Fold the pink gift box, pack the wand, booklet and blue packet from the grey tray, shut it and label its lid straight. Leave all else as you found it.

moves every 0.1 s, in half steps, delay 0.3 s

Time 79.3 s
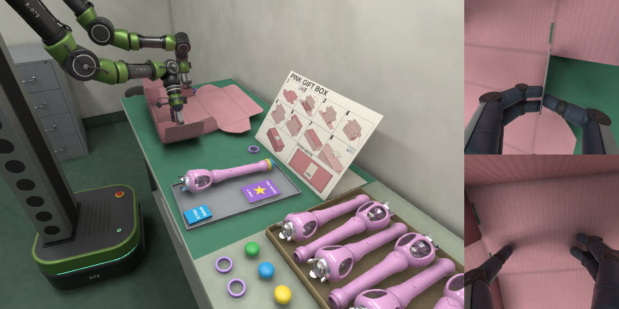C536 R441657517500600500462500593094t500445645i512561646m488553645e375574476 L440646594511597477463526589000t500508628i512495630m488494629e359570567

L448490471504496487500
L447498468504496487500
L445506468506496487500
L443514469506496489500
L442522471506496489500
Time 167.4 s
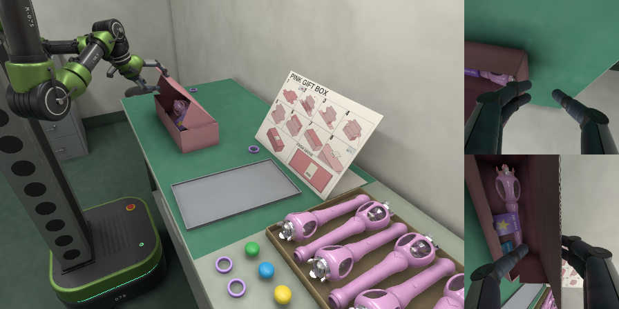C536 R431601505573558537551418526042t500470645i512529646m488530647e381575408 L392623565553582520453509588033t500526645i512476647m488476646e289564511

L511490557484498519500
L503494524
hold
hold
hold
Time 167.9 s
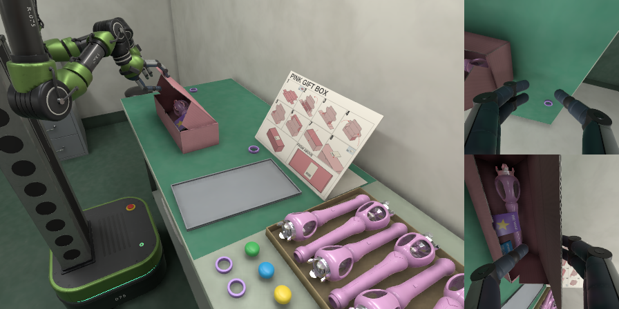C536 R432601505573558537551418526042t500470645i512529646m488529647e381575408 L395622583537593508448514584039t500529645i512472647m488473647e316574509

R480520490 L545502512495498509500
R464540482501502498500t500505499i500496499m500495499 L592506523493498519500
R453560474t500515496i500489498m500488497 L632506532490498524500
R450566474t500518495i500486497m500485496 L645506534488498528500
R453572474t500521492i500483495m500482495 L647504533488498528500
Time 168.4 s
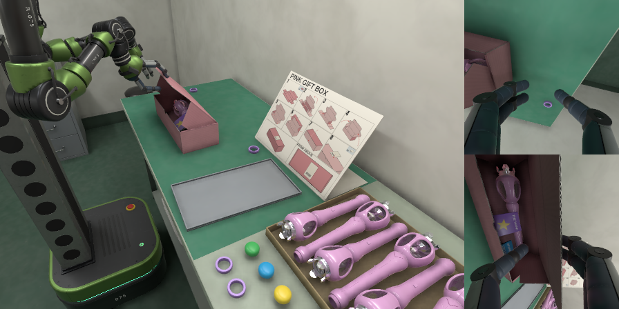C536 R430602505573558537551418526042t500470645i512530646m488530647e381575407 L398622584534594507447513584039t500529645i512472647m488472647e318575511

R456576477i500487496m500486496 L647504529488498528500
R462580478t500511496i500487496m500486496 L645504507489498526500
R466582483t500504500i500492499m500492499 L638506481491498522500
R472584484t500501502i500497501m500496500 L629508447494500517500
R475584487m500497500 L617510421497500514500
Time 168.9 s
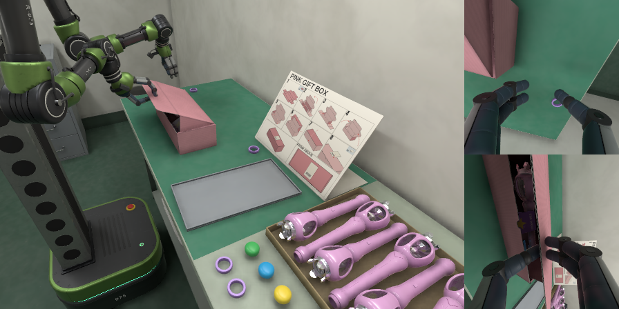C536 R421616500574557537551418525001t500494637i512512642m488512642e384573399 L426624590516599500444509582039t500529645i512472647m488472647e349576533

R481574488t500501501i500499501m500499500 L606510399500500509500
R484560492t500499501i500500501m500500501 L593510386503500508500
R489538495t500498501i500501501m500500501 L580510375504500506500
Rt500498501i500502501m500501501 L571510370504500505500
R496506498t500497502 L564514367505500503500
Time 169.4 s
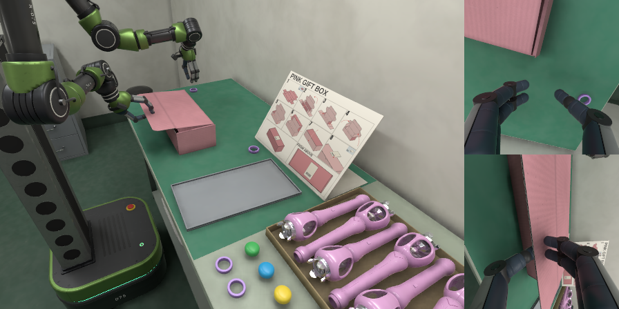C536 R417632498574557537551418525003t500491642i512512644m488512644e387572396 L451626578504600497442505582039t500529645i512472647m488472647e375568539

Rt500496502 L557522367504500502500
Ri500501501m500501501 L548538367
Rt500494502i500504501m500504501 L536552373
Ri500504501m500505501 L518556386500500500500
Ri500503501m500505501 L505540421
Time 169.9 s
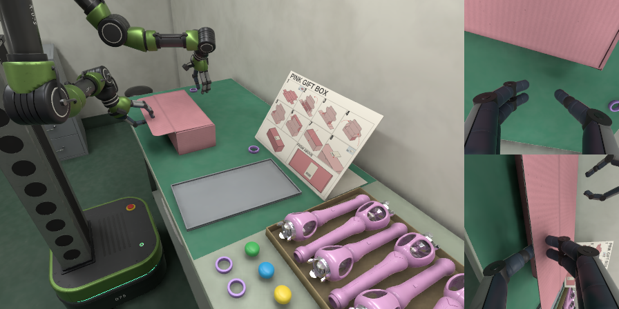C536 R416636497574557537551418525010t500487644i512514646m488514646e387573397 L465630552501600500442500582039t500529645i512472647m488472647e388561531

Ri500501500m500502500 L497520458
hold
Rm500499500
L497500501
hold
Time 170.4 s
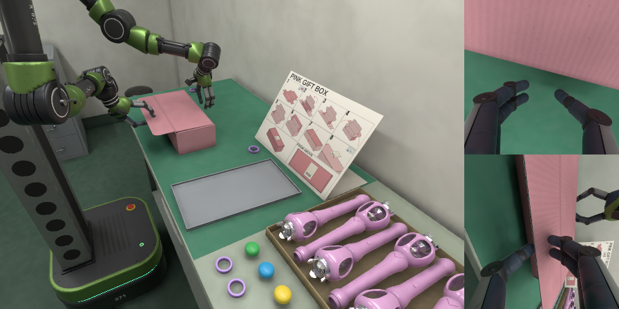C536 R416636497573557537551418525019t500482646i512518647m488519647e387573397 L468638534500600501442499582039t500529645i512472647m488472647e396556523

hold
Ri500499500 L496506487
Rm500499500 L493512474
L493512474
L495506484
hold
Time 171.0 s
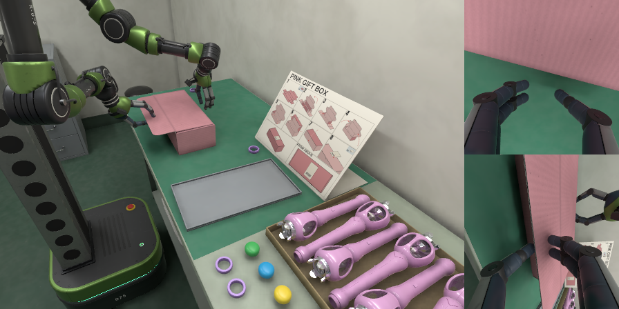C536 R416636497573557537551418525019t500482646i512518646m488518647e387573397 L468638534500600500442500582039t500529645i512472647m488472647e396556523

hold
hold
Rm500499499
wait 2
R496500500
Rm500499500
hold
Ri500499500
hold
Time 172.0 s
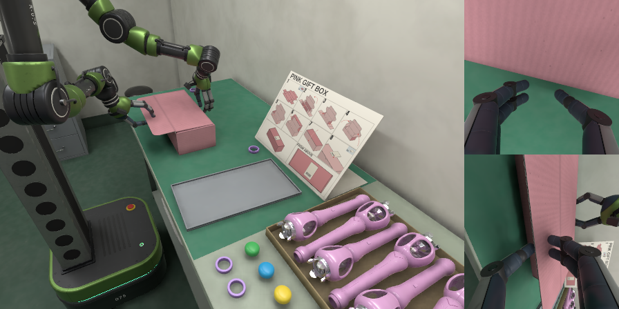C536 R416636497573557537551418525019t500482646i512518647m488518646e387573397 L468640530500600500442500582039t500529645i512472647m488472647e396556521

hold
R499512502
R501526503
R504538505
R508540506501498498500
R512542508502498496500i500498500
R517542511503498495500m500498500
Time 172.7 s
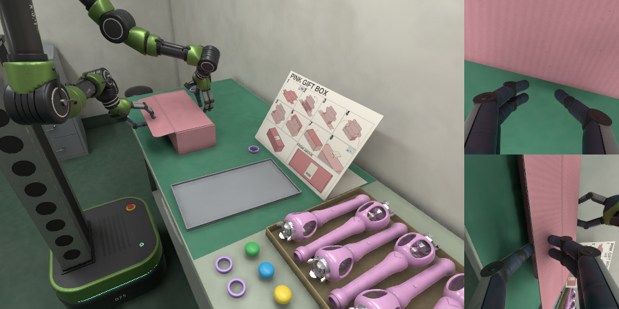C536 R416638497574557537551418525019t500482646i512518647m488518646e387573397 L468640530500600500442500582039t500529645i512472647m488472647e396556521

R521542511505500491500m500496500
R523540512505500489500t500502499i500494498m500494499
R520528508t500503499i500493498m500491499
R512514506503500495500i500495498m500491498 L498498499499502502500
R512494506503500495500i500499500m500491498
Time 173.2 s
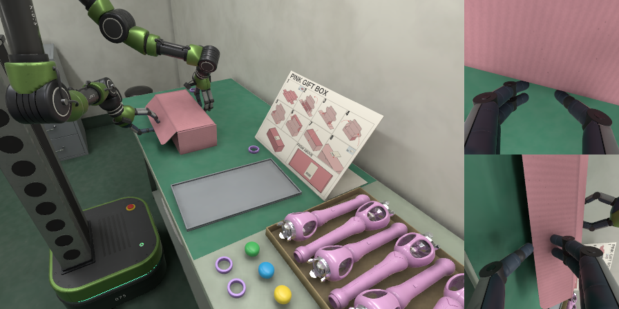C536 R419646499576552539547415524025t500479646i512520648m488523648e387573400 L468640530500600500442500582039t500529645i512472647m488472647e396556521

R514480507505500491500i500502501m500491498
R518468509505500489500
R518460509506500488500m500496499
R515454510507500486500m500503500 Lt500499500
R515452510507500486500i500502500m500505501
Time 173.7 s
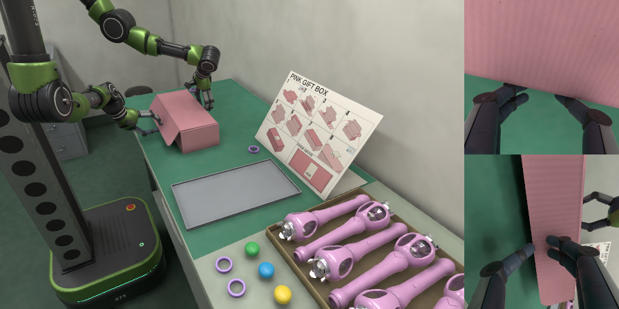C536 R422646500579547540542412521018t500480646i512516646m488514646e386574401 L468640530500600500443500582040t500529645i512472647m488472647e396555521

R515454510508500484500t500503499
R517454511509500482500
R520456513510500480500t500503499m500503501
R522458514511500479500t500503499
R526460516511500479500
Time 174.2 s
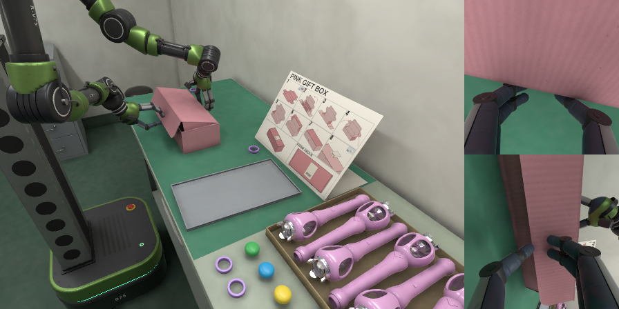C536 R425638502583538542534408517019t500480646i512517646m488516646e386574400 L468640530500600500443500582040t500529646i512472647m488472647e397555521

R527464518512500477500m500502501
R528464519512500477500t500502500m500502501
R527466518511500479500
R520474513508498484500
hold
